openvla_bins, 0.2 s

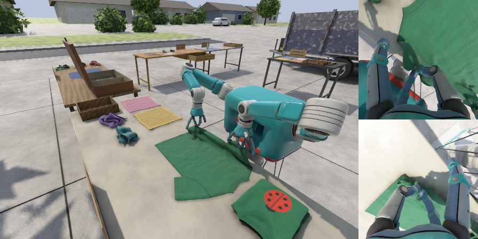R 111 32 1107, 1 88 48, 57 39 -72, 0, tips 0 -3 122, 76 0 122, 0 10 123, -76 0 122. L 309 136 853, 1 87 48, -82 29 -50, 0, tips 0 4 122, 76 0 122, 0 -8 123, -75 0 122. Base. Camera 640, -1 -87 -49

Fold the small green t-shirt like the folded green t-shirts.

126 129 127 128 128 128 0 128 128 128 128 128 128 128 128 128 128 128 128 125 129 126 128 128 128 0 128 128 128 128 128 128 128 128 128 128 128 128 128 128 128
